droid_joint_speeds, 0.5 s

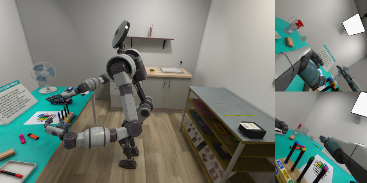R joints 76 14 -83 112 -1 -64 66, 597 292 146, 35 31 -89, 72 52 46, 36, tips 73 128 92, 38 178 119, 6 189 126. L joints -1 20 41 106 118 -53 5, 482 507 157, 51 -86 0, -86 -51 -5, 40, tips 21 -27 153, 34 -88 154, 10 -88 155. Torso joints 467. Base. Camera -258 1206 810, 15 -90 -42, -98 -19 5

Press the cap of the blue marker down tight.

[0.08, 0.46, 0.09, 0.31, 0.21, 0.13, -0.06, 0.70, 0.000, 0.000, 0.000, 0.000, 0.000, 0.000, 0.000, 0.000, 0.000, -0.05, 0.07, 0.10, 0.05, 0.05, -0.02, 0.10, 0.66, 0.000, 0.000, 0.000, 0.000, 0.000, 0.000, 0.000, 0.000, 0.000, 0.000, 0.000, 0.000, 0.000]
